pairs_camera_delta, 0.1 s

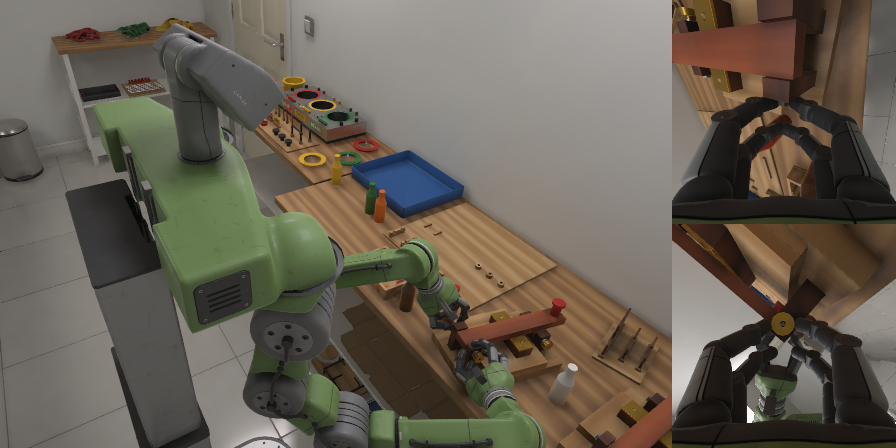R 311 294 1069, -2 -31 95, -74 65 19, 23, tips 18 -20 147, 18 19 147, -18 16 146, -18 -16 146. L 283 232 1168, 46 62 64, -84 54 7, 8, tips 18 12 146, 18 -12 146, -18 -7 145, -18 4 145. Base. Camera 961, 4 -80 -59

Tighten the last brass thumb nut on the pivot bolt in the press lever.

R: position x=+2 y=-1 z=+1 rotation rx=-0.4 ry=-1.3 rz=+1.8 grip=-15 thumb thumb_x=+0 thumb_y=+3 thumb_z=-1 index index_x=+0 index_y=-5 index_z=-3 middle middle_x=+0 middle_y=-4 middle_z=-1 ring ring_x=+0 ring_y=+4 ring_z=-1 | L: position x=+0 y=+0 z=+0 rotation rx=+0.1 ry=+0.0 rz=+0.1 grip=-8 thumb thumb_x=+0 thumb_y=-15 thumb_z=-7 index index_x=-1 index_y=+23 index_z=-11 middle middle_x=+0 middle_y=+22 middle_z=-12 ring ring_x=+0 ring_y=-22 ring_z=-12 | base forward=+0 left=+0 turn_left=+0.0
